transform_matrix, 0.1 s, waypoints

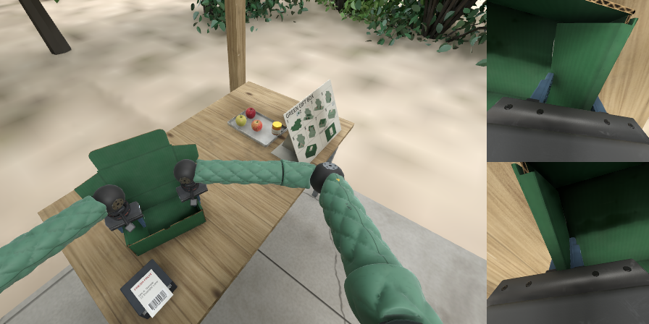R 779 -165 27, 1 0 -100, 7 100 0, 9. L 799 83 45, 0 -1 -100, 8 100 -1, 54. Base. Camera 244 -54 843, 56 -37 -74, -56 -83 -1
right matrix: -0.997 0.074 0.008 0.779 0.074 0.997 -0.003 -0.165 -0.008 -0.003 -1.000 0.027; gripper: 0.009
left matrix: -0.997 0.079 -0.002 0.799 0.079 0.997 -0.011 0.083 0.001 -0.011 -1.000 0.045; gripper: 0.054
base: 0.000 0.000 0.000

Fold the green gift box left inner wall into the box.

right matrix: -0.997 0.074 0.002 0.779 0.074 0.997 -0.003 -0.164 -0.002 -0.003 -1.000 0.025; gripper: 0.000
left matrix: -0.997 0.079 0.005 0.798 0.079 0.997 0.001 0.083 -0.005 0.002 -1.000 0.037
base: 0.000 0.000 -0.001
